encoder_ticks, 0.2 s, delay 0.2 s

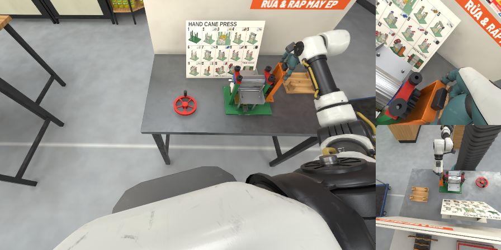R joints 20 52 81 43 -69 9, 493 -585 223, -2 -1 -100, 96 -28 -1, 51, tips 19 2 126, 19 92 126, 6 45 62, -10 43 56, -22 42 51. Torso joints 448. Base. Camera 55 -24 733, 47 -12 -87, -25 -97 0
2274,2641,2973,2540,1267,2155,51,19,2,126,19,92,126,6,45,62,-10,43,56,-22,42,51,448,0,0,2048

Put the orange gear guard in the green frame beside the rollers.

2263,2616,2999,2513,1265,2173,36,22,48,119,20,41,115,6,45,62,-11,43,56,-22,42,51,448,0,0,2048
